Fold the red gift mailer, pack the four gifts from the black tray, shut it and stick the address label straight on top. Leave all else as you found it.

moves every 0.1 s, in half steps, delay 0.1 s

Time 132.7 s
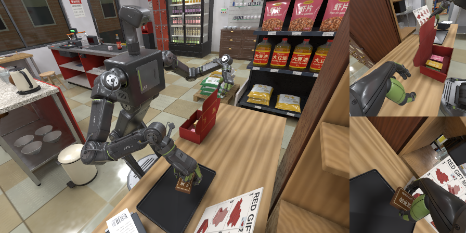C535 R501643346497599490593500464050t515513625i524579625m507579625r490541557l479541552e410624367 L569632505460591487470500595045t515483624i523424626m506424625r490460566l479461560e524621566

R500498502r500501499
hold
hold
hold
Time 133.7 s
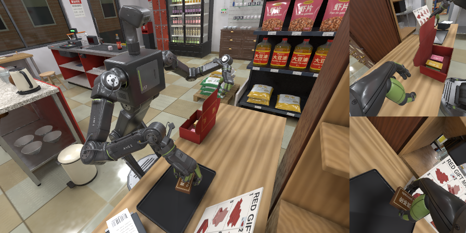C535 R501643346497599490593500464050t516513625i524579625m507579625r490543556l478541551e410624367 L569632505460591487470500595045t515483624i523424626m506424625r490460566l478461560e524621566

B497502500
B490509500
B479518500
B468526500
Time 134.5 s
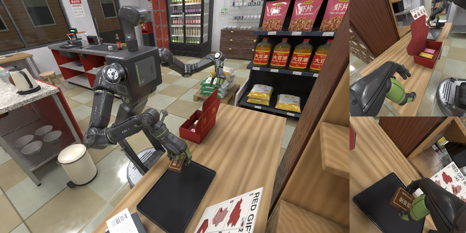C535 R493643372497599490593499464050t516514625i524579625m506579625r490543556l478541551e403624390 L561632532460591487470500595045t515483624i523424626m506424625r490460566l479461560e517621589

B463530500
B471524500
B481516500
hold
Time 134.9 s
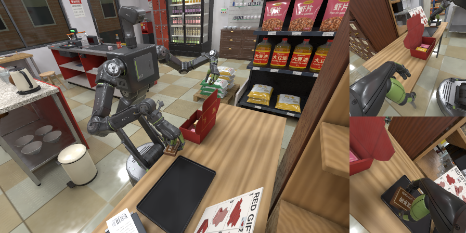C535 R487643391497599490593499464050t516514624i524579625m506579625r490543556l478541551e398624411 L556632551460591487470500595045t515483624i523424626m506424625r490460566l478461560e511621609

hold
hold
hold
hold
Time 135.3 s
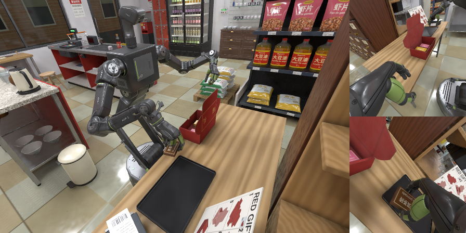C535 R488644390497599491593500464050t516514624i524579625m506579625r490543556l478541551e397624413 L556632550460591487470500595045t515483624i523424626m506424625r490460566l479461560e510621611

hold
hold
hold
Rt499512499m500495499
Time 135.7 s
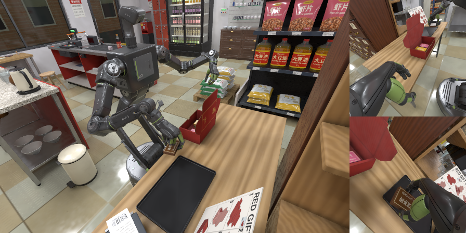C535 R487643392497599490593500464050t516514624i524579625m506579625r490543556l478541551e397624413 L556632551460591487470500595045t515483624i523424626m506424625r490460566l479461560e510621611

hold
R497498504500498500500
R504498531500486500500
R514500560500472500500
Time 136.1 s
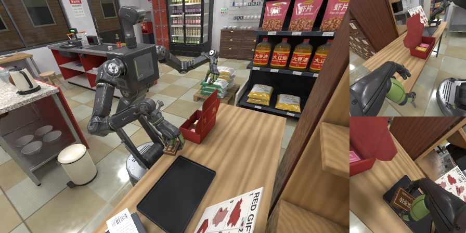C535 R488644392497599490594500466050t514513624i524579625m506579625r490543556l478541551e397624413 L556632551460591487470500595045t515483624i523424626m506424625r490460566l479461560e510621611

R516500561502456500500
R510498546502444500500
R507500535502438500500t501513499
R507500533502438500500
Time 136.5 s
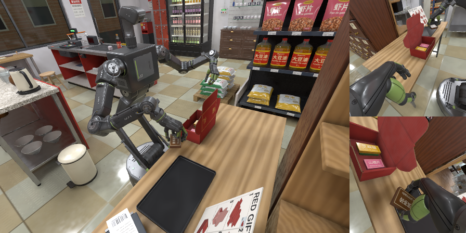C535 R491644404500600491600500502050t514513624i524579625m506579625r490543556l478541551e398624412 L556632551460591487470500595045t515483624i523424626m506424625r490460566l478461560e510621611

R510498532502438500500
R512498532502438500500
R513500534502438500500
R517500539502440500500
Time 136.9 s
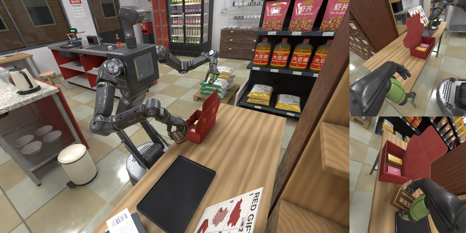C535 R494644412503600493588500548050t514514625i524579625m506579625r490543556l478541551e402622410 L556632551460591487470500595045t515483624i523424626m506424625r490460566l478461560e510621611

R536500562500452498500
R556500589498466498500
R569500600496474497500t502513498m500494499
R575500599496476497500
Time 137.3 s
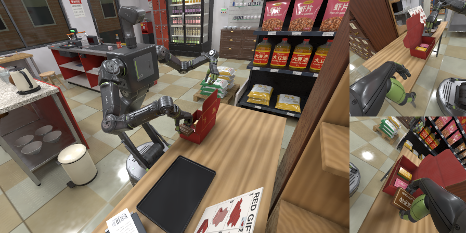C535 R504645427506600495567500574050t514514625i524579625m506579625r490543556l478541551e416622412 L556632551460591487470500595045t515483624i523424626m506424625r490460566l478461560e510621611

R572500591498480498500
R564500580499484496500
R538498550501490496500
R510498516
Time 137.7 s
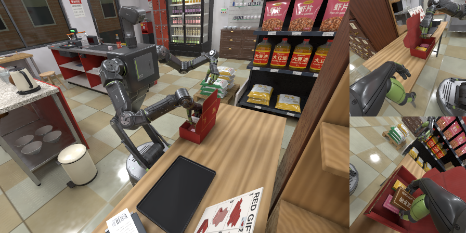C535 R520646446508599494555500583050t515514624i524579625m506579626r490543556l478541551e434623420 L556632551460591487470500595045t515483624i523424626m506424625r490460566l478461560e510621611

R496498499
hold
hold
hold
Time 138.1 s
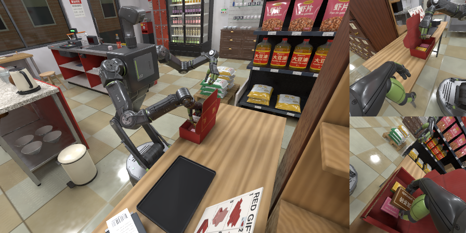C535 R520646447509599495555499583050t515514624i524579625m506579626r490543556l478541551e436623421 L556632551460591487470500595045t515483624i523424626m506424625r490460566l478461560e510621611

R499536494
R500572488
R499582492
R498570498
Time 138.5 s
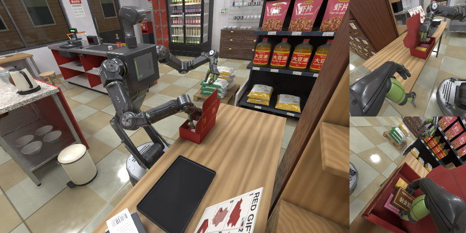C535 R520656446509599495555500583050t515514624i524579625m506579626r490543556l478541551e434626422 L556632551460591487470500595045t515483624i523424626m506424625r490460566l479461560e510621611

R498550500
R498528500
R498510500
hold
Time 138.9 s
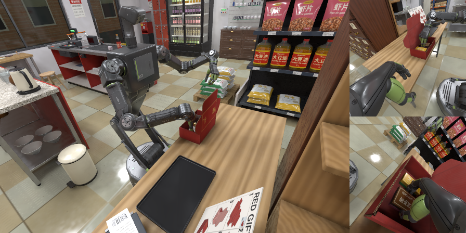C535 R520666446509599495555500583050t515514624i524579625m506579626r490543556l478541551e432629425 L556632551460591487470500595045t515483624i523424626m506424625r490460566l479461560e510621611

hold
R498498500t500509499i499495500m500496499 Lt500499500i500501500
Rt500503500i500498500m500499500 Lt501493499i500504499m500502499r500500499
Rt500499500i500501500m500501500 Lt500498500i501502500m501502500r499500500
Rt500497500i500503500m500503500 Lt500492499i500504499m500503499r500500499l500500499
Rt500497500i500504500m500504500 Lt500502500i500499500m500501501r500500501l501500500
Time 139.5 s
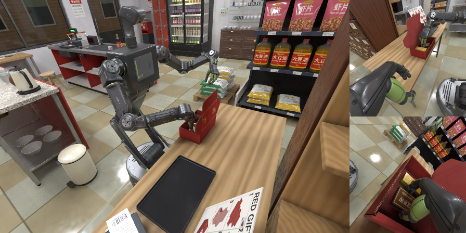C535 R520666446509599495555499583053t515512624i524580625m506580626r490543556l478541551e432629425 L556632551460591487470500595039t515479624i524426625m506425625r490460566l478461560e510621611

Li500499500
Rr500499502l500499502
R496488499r500497503l501497503
R496476499r500498506l500498505 L496496497
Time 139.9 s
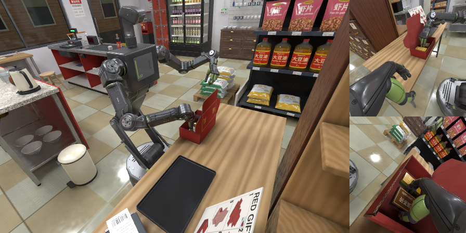C535 R520666446509599495555500583059t515510624i524583625m506584626r490542557l478541552e432629425 L556632551460591487470500595040t515481624i524426625m506426625r490460566l479461560e510621611

R494454501t500501500 L494488483501496496500
R488436502r500500503l500500503 L493480465501490492500
R476422499502500500500m500499500r500500502 L492468442502484488500
R461420491506502497500r500500502l501500502 L490460426500480486500
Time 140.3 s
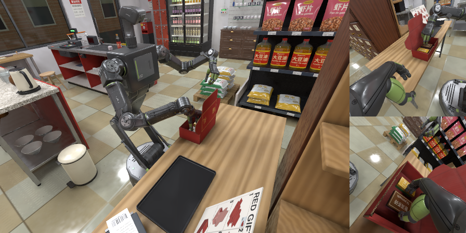C535 R519655446509599495555499583058t515510624i524583625m506584626r490541562l478539557e433627423 L555630545464592486465501594040t515481624i524426625m506426625r490460566l479461560e511622611

R443446474526504489500r500500502e442512484 L489456420500478484500
R429484460545504484500r500500502l501500502 L489456420500478484500
R431524460551504479500r500500502 L487456417500478484500
R446554468547506480500l500500501 L489456418500478484500
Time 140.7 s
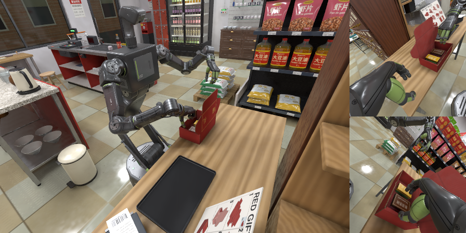C535 R507646441519597517556475579058t515510624i524583625m506583626r490541564l479539559e420629419 L555621528478596482450504587040t515481624i524426625m506426625r490460566l479461560e516621605

R470572486530504488500r500500501 L491458420500478484500
R488576498 L491458422500478484500e540494429
R497560504 L491458422500478484500
R498538502 L491458420500478484500
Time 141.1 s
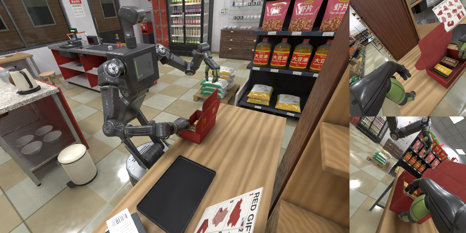C535 R501661439526590534555457571058t515510624i524583625m506583626r490541566l479539559e408637425 L554612509493598481437510577040t515481624i524426625m506426625r490460566l479461560e525619593

R498520502 L489458420500478484500
R496518499r500499501 L489458420500478484500
R496518499 L491460418500478484500
L491462418500480484500
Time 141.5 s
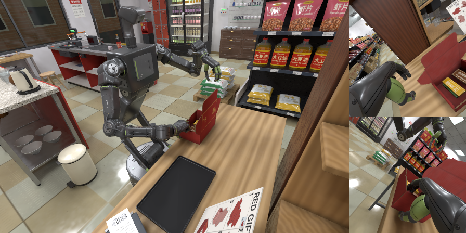C535 R502663439528590533555456572058t515510624i524583625m506583626r490541565l479539559e408637426 L553603492508598482427518565040t515481624i524426625m506426625r490460566l479461560e533615572

R496518501 L487464417502480486500
Rr500498502 L484470415502480486500
L478482414499488490500
L473494416
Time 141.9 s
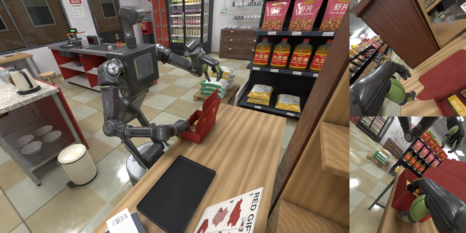C535 R502663439529590533554457572058t515510624i524583625m506583626r490541565l479539559e408638426 L550597473521597486420525554040t515481624i524426625m506426625r490460566l479461560e535607550

L471502417
L471510421e493468451
L478534438e504470482
Rr500498501 L489556460e506488503
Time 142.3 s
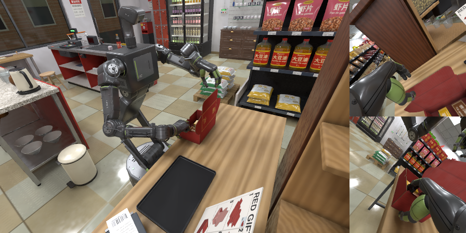C535 R502663439529590533554456572058t515510624i524583625m506583626r490540566l479539559e408638426 L544599455522597486420526554040t515481624i524426625m506426625r490460566l479461560e532602535

L499562482e506504517
L503550496e503510519
L502530500
hold
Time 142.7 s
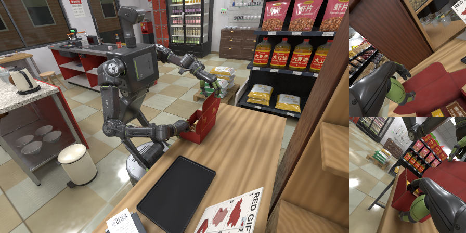C535 R502663439529590533554457572058t515510624i524583625m506583626r490540566l479539559e408637426 L544611451522596486420526554040t515481624i524426625m506426625r490460566l479461560e533602537

hold
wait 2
L500498502
L502498502
Rr501499500
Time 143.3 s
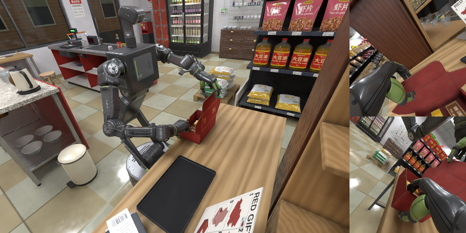C535 R502663439529590533554457572058t515510624i524583625m506583626r490540566l479539559e408637426 L544611451522596485420526554040t515481624i524426625m506426625r490460566l479461560e533602538

L502498502
hold
Rr500499500
Lt500496500i500505500m500505500
L495498503498500498500
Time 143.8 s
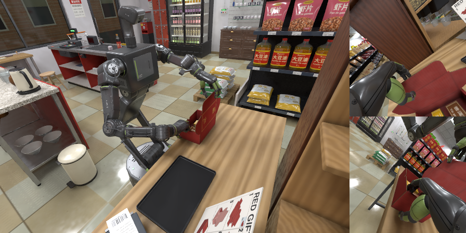C535 R502663439529590533554457572058t515510624i524583625m506583626r490540566l479539559e408637426 L544611451522596485420526554040t515481624i524426625m506426625r490460566l479461560e533602538

R496516501 L493500507497500495500t500496500m500505500
R496514501 L493500509497500495500t500497500i500505500m500505500
R496512501 L495500509497500495500t500497500m500505500
L493500509497500494500i500505500m500505500
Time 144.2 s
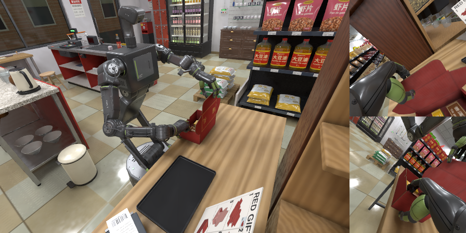C535 R502663439528590533554457572058t515510624i524583625m506583626r490540566l479539559e408637426 L543611452524596484421529553030t515477624i524431625m506432625r490460566l479461560e533603539

L493500509497500494500t500497500i500505500m500505500
L493498509495500495500t499497500i500505500m500505500
L493498509495500495500t499497501i500505500m500506500
L493500509497500494500t500496500i500505500m500506499
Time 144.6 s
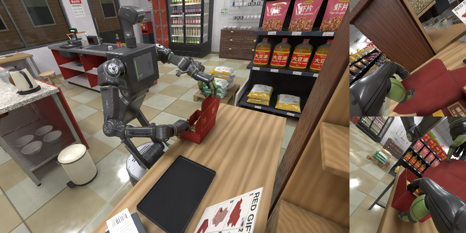C535 R502663439528590533554457572058t515510624i524583625m506583626r490540566l479539559e408637426 L542611453529594481422534552021t515473624i524438625m506438626r490460566l479461560e533605541

L493500509497500495500t500496500i500505500m500506499
L493500507497500495500t500495500i500505500m500501500
L493500509495500493500t500495500i500505500m500499500
L486502514492500487500t500495500i500506500
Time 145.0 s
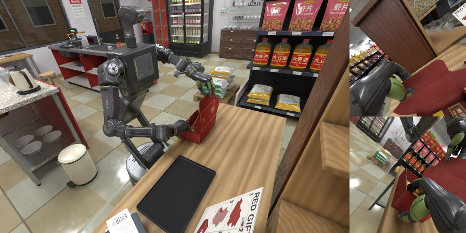C535 R502663439528590533554457572058t515510624i524583625m506583626r490540566l479539559e408637426 L541611455533592478424539551011t515469624i524443626m506443625r490460566l479461560e533606543

L477506519487498480500t500495500i500501500
L468510524480498473500t500495500
L462514527474500466500t500495500e495530534
L464520527473500462500t500495500i499500499e492530531
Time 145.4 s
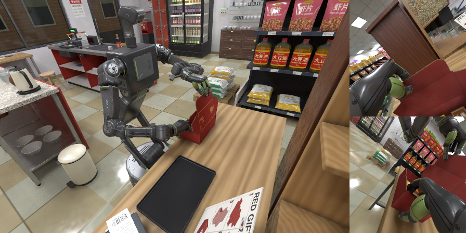C535 R502663439528590533554457572058t515510624i524583625m506583626r490540566l479539559e408637426 L537612458546583470431555546005t515463624i524445626m506442625r490460566l479461560e533611547

L469524522471500460500t500498500i499504499m500501500e488534531
L475526517471500460500t500496498i499507498m500503499r500500499l500500499e484536526
Rr499499500 L484532512472500458500t501491496i498510497m500506498r500500497l500500498e483534522
L491540507472498458500t502487495i497512496m500506497l500500497e482530516
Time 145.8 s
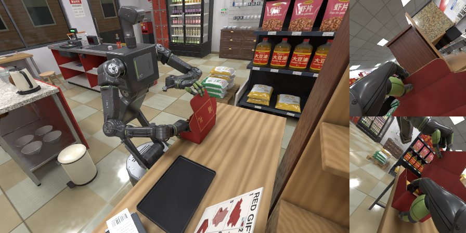C535 R502663439528590533555457572058t515510624i524583625m506583626r490540566l479539559e408637426 L531616462568557454452582531002t515460624i525443626m506443625r490460566l479461559e530618554

L497546504473498462500r500500497e481528507
L505546497478500469500t501490496m499506497r500500497l501499497e484522500
L511542493487500476500t501493497m499508496r500500497
Rr501499501 L511530495496498487500i498513495r500500497l501499498
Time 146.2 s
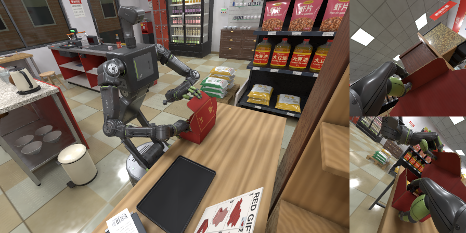C535 R501663438528590533555457572058t515510624i524583625m506583626r489540566l479539559e408637426 L529622463580524446479597513000t515455622i524443627m506442625r490460562l479461556e526623556

Lr500500497l500500498
hold
L505506497502500502500i497510496m500505498r500499497l500500498
hold
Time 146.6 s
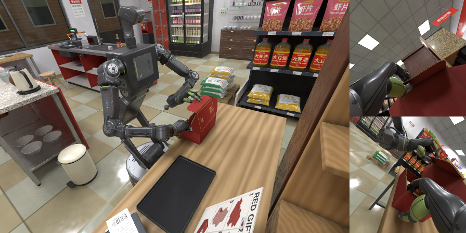C535 R501663438528590533555457572058t515510624i524583625m506583626r490540566l479539559e408637426 L529624463582517445486598510000t515458623i525445626m506444624r491460559l479460553e525625555

hold
Rt500505500i500495500m500495500r500501500 L504508501504498503500t502492498i498507498m500504499l500499499
L501514504505498505500t501497499i500503499m500501499l500499500
Rt500505500i500495500m500495500 L501516506505500507500t500501500i500499500m500499500r500500501l500500501
